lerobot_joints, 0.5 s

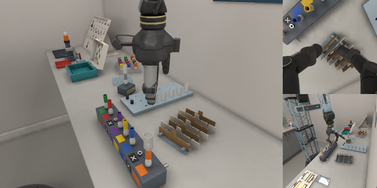R joints 22 60 2 108 0 12 -75, 621 -201 187, 2 3 -100, 59 81 3, 29, tips 0 -27 176, 30 125 157, 0 25 178, -30 124 157. Torso joints 857. Base. Camera 405 -584 434, 37 78 -50, 90 -44 -2
{"j1.pos": 22.5, "j2.pos": 60.5, "j3.pos": 2.3, "j4.pos": 107.6, "j5.pos": -0.3, "j6.pos": 11.5, "j7.pos": -75.0, "grip.pos": 19, "thumb_x.pos": 0.0, "thumb_y.pos": -27.1, "thumb_z.pos": 176.2, "index_x.pos": 30.3, "index_y.pos": 124.9, "index_z.pos": 156.8, "middle_x.pos": 0.0, "middle_y.pos": 24.9, "middle_z.pos": 178.4, "ring_x.pos": -30.3, "ring_y.pos": 123.8, "ring_z.pos": 157.4, "t1.pos": 857.2, "forward.pos": 0.0, "left.pos": 0.0, "turn_left.pos": 0.0}

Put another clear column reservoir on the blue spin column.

{"j1.pos": 10.6, "j2.pos": 65.4, "j3.pos": 1.2, "j4.pos": 100.0, "j5.pos": 3.1, "j6.pos": 13.7, "j7.pos": -67.1, "grip.pos": 18, "thumb_x.pos": 0.0, "thumb_y.pos": -26.6, "thumb_z.pos": 175.8, "index_x.pos": 30.3, "index_y.pos": 125.1, "index_z.pos": 156.5, "middle_x.pos": 0.0, "middle_y.pos": 24.8, "middle_z.pos": 178.4, "ring_x.pos": -30.3, "ring_y.pos": 123.8, "ring_z.pos": 157.4, "t1.pos": 857.8, "forward.pos": 0.1, "left.pos": 0.0, "turn_left.pos": 0.0}
